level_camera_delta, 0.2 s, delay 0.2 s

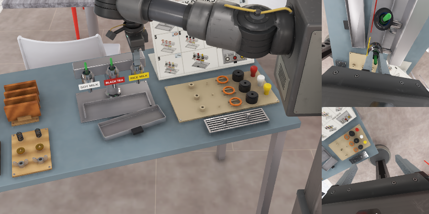R 475 684 1296, 0 100 0, 100 0 0, 110. L -114 933 1283, 0 100 0, -25 0 97, 15. Base. Camera 1131, -2 67 74, 100 3 0

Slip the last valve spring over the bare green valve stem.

R500500500 L500499499500499500514 B500500500
